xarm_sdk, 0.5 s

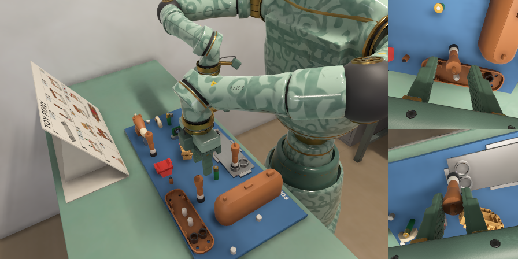R 380 -104 130, 1 -1 -100, 1 100 -1, 23. L 530 108 143, -1 0 -100, 1 100 0, 40. Base. Camera 740 539 657, -32 -70 -64, -87 48 -8
right.set_servo_cartesian([380.5, -103.5, 130.3, -179.5, 0.3, 179.5])
right.set_gripper_position(176)
left.set_servo_cartesian([530.2, 107.7, 143.1, -179.8, -0.4, 179.4])
left.set_gripper_position(309)
base.move(0.0, 0.0, 0.0)

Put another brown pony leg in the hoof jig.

right.set_servo_cartesian([376.0, -85.8, 121.8, -179.9, 0.2, 179.5])
right.set_gripper_position(4)
left.set_servo_cartesian([547.0, 112.0, 136.1, -180.0, 0.0, 179.4])
